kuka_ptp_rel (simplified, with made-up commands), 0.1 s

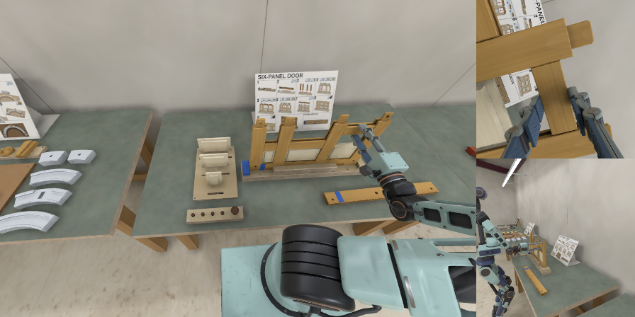R joints 105 56 38 126 97 59 -89, 432 -345 256, 100 0 0, 0 0 100, 39. Torso joints 359. Base. Camera -6 129 728, 61 -5 -79, -8 -100 0

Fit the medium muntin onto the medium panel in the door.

PTP_REL {A1 -0.65, A2 1.90, A3 -0.96, A4 -0.88, A5 -0.35, A6 0.23, A7 -1.12}
GRIP(27.9)
